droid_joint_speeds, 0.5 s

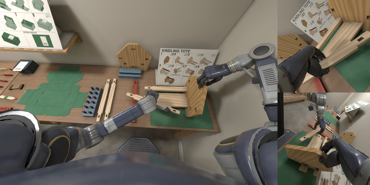R joints 68 67 -69 74 102 -100 -82, 445 -343 1128, 0 4 -100, 3 100 4, 12, tips 15 32 124, 25 59 125, 7 59 125, -10 42 56, -22 42 51. L joints 2 14 -61 97 -13 -75 41, 387 -76 975, 3 0 -100, -94 35 -3, 30, tips 15 -21 124, 20 -66 125, 4 -66 126, -13 -66 122, -28 -62 109. Torso joints 760. Base. Head 4 60. Camera 98 4 1604, 50 3 -87, 6 -100 0

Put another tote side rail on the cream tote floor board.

[0.00, 0.00, 0.00, 0.01, 0.00, 0.00, 0.01, 0.99, 0.000, 0.000, 0.000, 0.000, 0.000, 0.000, 0.000, 0.000, 0.000, 0.000, 0.000, 0.000, 0.000, 0.000, 0.000, -0.77, 0.39, 0.09, -0.52, -0.09, -0.33, 1.08, 0.84, 0.000, 0.000, 0.000, 0.000, 0.000, 0.000, 0.000, 0.000, 0.000, 0.000, 0.000, 0.000, 0.000, 0.000, 0.000, -0.001, 0.000, 0.000, 0.000, 0.00, 0.00]
